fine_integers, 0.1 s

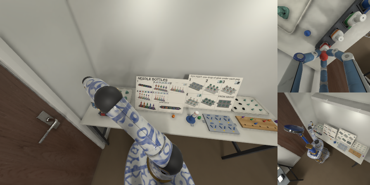R 501 346 885, -1 0 -100, -99 11 1, 17, tips 0 -16 146, 15 8 146, -13 8 145. Base. Camera 18 135 1508, 67 -14 -73, -20 -98 0
50101,34603,88514,20942,-23340,-173,1658,0,-1632,14638,1540,757,14573,-1332,770,14482,0,0,0

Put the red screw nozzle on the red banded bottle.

50088,34511,87884,18352,-25353,-99,179,0,-996,14334,640,457,14173,-832,470,14282,7,10,1
